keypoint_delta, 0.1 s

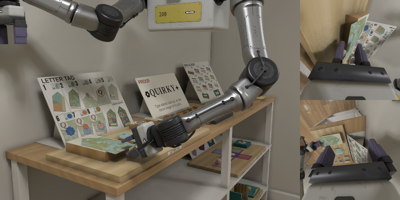R -447 -20 1013, 0 100 0, -82 0 57, 94. L -65 313 949, -74 43 52, -35 -91 24, 30. Base. Camera 384, 0 17 99, 100 0 0

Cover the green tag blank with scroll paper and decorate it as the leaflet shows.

R500500500 L488501508500501500500501500 B500500500
